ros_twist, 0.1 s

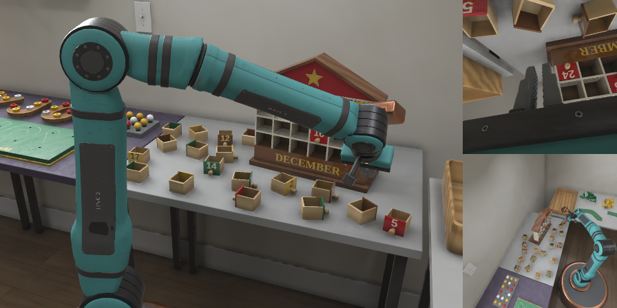R 530 -444 145, 65 7 -76, -11 99 0, 9. Base. Camera -515 -684 671, 77 47 -43, 52 -85 1

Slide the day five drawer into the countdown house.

twist: {linear: {x: -0.039, y: -0.087, z: -0.060}, angular: {x: 0.00, y: 0.00, z: -0.18}}
gripper: {position: 0.030}
cmd_vel: {linear: {x: 0.000, y: 0.000}, angular: {z: 0.00}}
